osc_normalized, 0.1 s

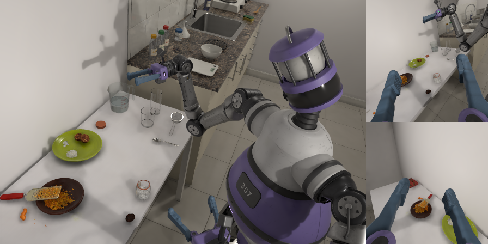R 431 -473 477, 98 14 -11, 11 -96 -26, 62. L 445 92 419, -1 -100 -7, -100 1 3, 100. Camera 733 491 1067, -39 -69 -61, -91 40 12

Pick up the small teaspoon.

[-0.003, -0.039, -0.145, 0.013, 0.024, -0.040, -0.14, 0.000, 0.000, 0.000, 0.000, 0.000, 0.000, -1.00]
